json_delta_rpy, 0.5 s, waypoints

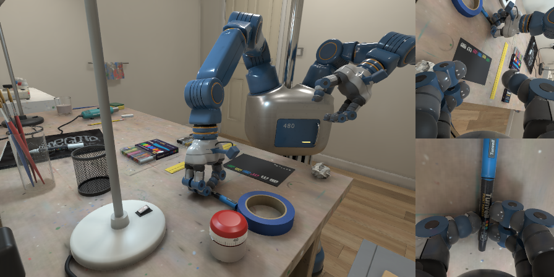R 625 -394 16, 21 4 -98, 70 -70 13, 7, tips 0 -15 108, 15 14 110, -15 15 110. L 540 -91 199, 17 -76 -62, -16 -65 75, 40, tips 0 32 115, 15 -30 118, -15 -30 117. Camera 1102 -403 304, -94 2 -33, 2 100 2

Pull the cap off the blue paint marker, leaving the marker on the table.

{"right": {"position": {"x": -0.3, "y": 0.3, "z": -0.9}, "grip": 0.02, "thumb": {"thumb_x": 0.0, "thumb_y": 2.2, "thumb_z": -1.5}, "index": {"index_x": 0.0, "index_y": -2.6, "index_z": -2.1}, "middle": {"middle_x": 0.0, "middle_y": -2.1, "middle_z": -2.0}}, "left": {"position": {"x": 0.0, "y": -0.8, "z": 0.3}, "rotation": {"roll": 0.1, "pitch": 0.0, "yaw": 0.0}, "grip": 0.35, "thumb": {"thumb_x": 0.0, "thumb_y": 0.1, "thumb_z": -0.3}, "index": {"index_x": 0.0, "index_y": 0.3, "index_z": 0.2}, "middle": {"middle_x": 0.0, "middle_y": -0.4, "middle_z": 0.3}}}
